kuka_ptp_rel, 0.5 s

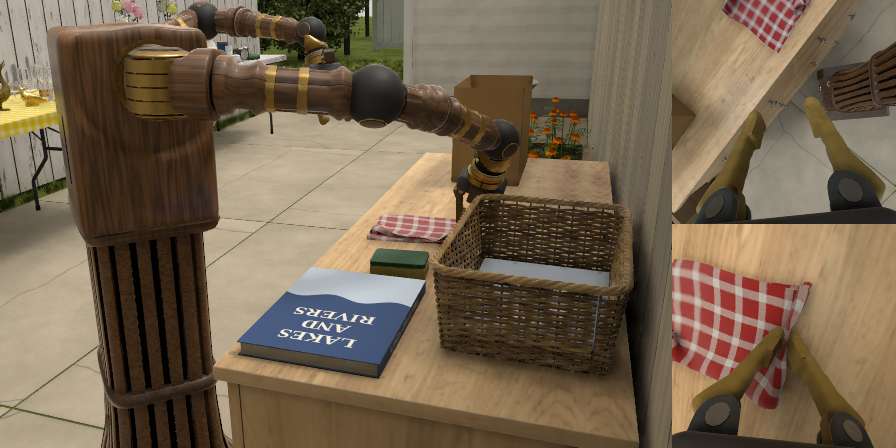R joints 89 32 63 50 136 62 -41, 608 -250 842, 3 45 -89, 70 -65 -30, 3. L joints 109 43 73 100 119 57 -34, 494 111 1018, 6 -50 -87, -99 -12 0, 51. Torso joints 391. Camera -156 -1282 1279, 40 86 -32, 90 -43 -3

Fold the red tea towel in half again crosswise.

R: PTP_REL {A1 0.01, A2 0.12, A3 0.14, A4 -0.06, A5 0.15, A6 0.25, A7 -0.17}
R: GRIP(19.7)
